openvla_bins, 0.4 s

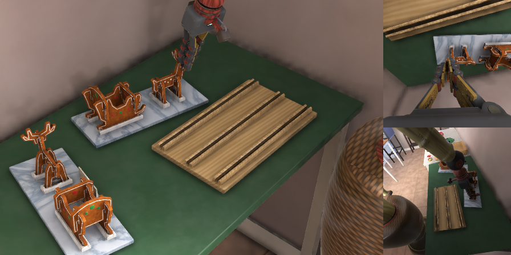R -8 -174 1597, -24 59 77, -79 35 -51, 7. Camera 997, 4 -78 -63

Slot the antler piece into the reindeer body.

128 128 128 128 128 128 61
